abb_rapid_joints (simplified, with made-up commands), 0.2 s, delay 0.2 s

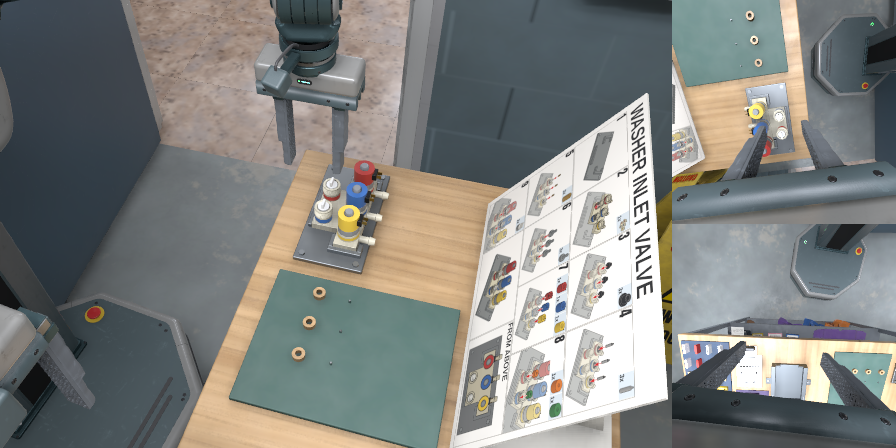R joints 101 56 -81 124 -74 102 -110, 475 -278 238, 0 0 -100, 0 100 0, 128. L joints 90 48 -82 120 -87 97 -12, 522 231 147, 0 0 -100, -99 -11 0, 59. Torso joints 708. Camera 777 -346 776, -23 59 -78, 93 36 0
T_ROB_R: MoveAbsJ [101.4,55.7,-80.6,124.0,-73.9,101.8,-109.5], v10, fine, tool0;
T_ROB_R: g_MoveTo 128.0;
T_ROB_L: MoveAbsJ [90.0,48.2,-82.4,119.7,-86.7,96.7,-12.3], v10, fine, tool0;
T_ROB_L: g_MoveTo 59.3;
Set_torso [707.5];

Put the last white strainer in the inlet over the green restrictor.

T_ROB_R: MoveAbsJ [101.4,55.7,-80.6,123.9,-74.0,101.8,-109.6], v10, fine, tool0;
T_ROB_L: MoveAbsJ [95.6,49.3,-80.3,126.2,-79.0,99.2,-5.9], v150, fine, tool0;
T_ROB_L: g_MoveTo 69.7;
